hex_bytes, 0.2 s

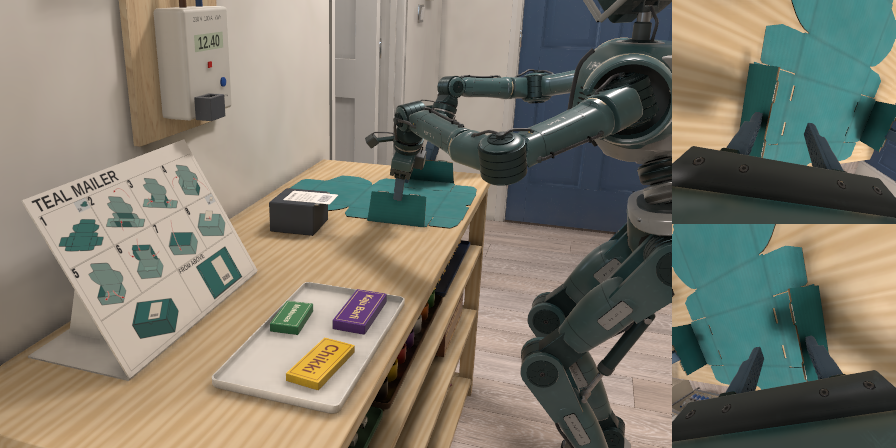R 268 470 1870, -29 91 -29, 31 38 87, 60. L 160 470 1577, -4 91 42, 31 -39 87, 60. Base. Camera 556, 0 34 94, 100 0 0

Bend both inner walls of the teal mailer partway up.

81291A7C466A7FF7B67538066F27CC98F80B84E753800800800
